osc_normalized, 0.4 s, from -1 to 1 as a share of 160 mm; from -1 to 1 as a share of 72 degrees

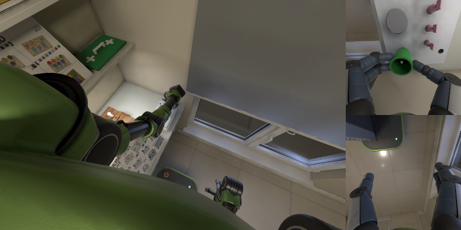R 152 -220 118, 11 0 -99, 99 0 11, 126, tips 0 -75 146, 12 74 147, -12 74 147. L 605 290 120, 0 -1 -100, 14 99 -1, 32, tips 0 23 128, 12 -27 130, -12 -26 130. Base. Head 25 62. Camera 89 26 1041, 43 20 -88, 42 -91 0

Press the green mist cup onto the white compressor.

[-0.006, -0.002, 0.001, 0.001, -0.001, 0.000, -1.00, 0.000, 0.000, 0.000, 0.000, 0.000, 0.000, 0.000, 0.000, 0.000, -0.002, -0.003, -0.037, 0.000, 0.000, 0.000, 0.73, 0.000, 0.000, 0.000, 0.000, 0.000, 0.000, 0.000, 0.000, 0.000, 0.000, 0.000, 0.000, 0.000, 0.000]
